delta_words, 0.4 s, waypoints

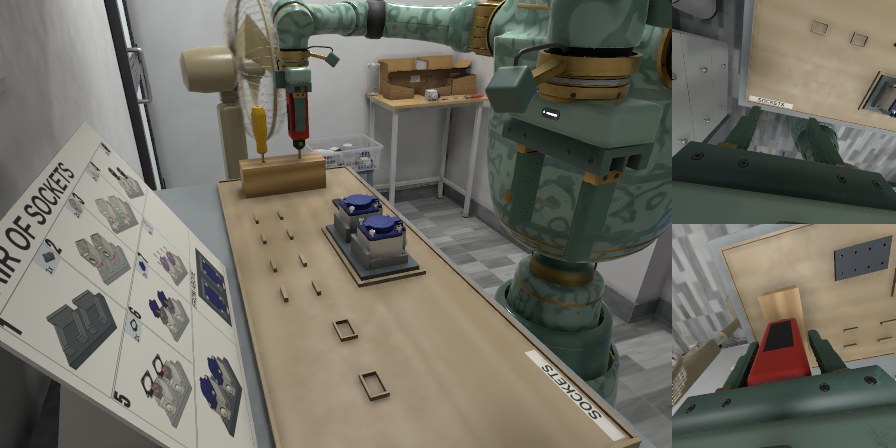R -93 232 990, -1 100 -1, 31 0 -95, 64. L 191 185 357, 0 100 1, -31 -1 95, 62. Base. Camera 1236, -1 44 90, 100 2 0

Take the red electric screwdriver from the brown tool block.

R right 0 tipright 1 close 40 L away 1 B500500500
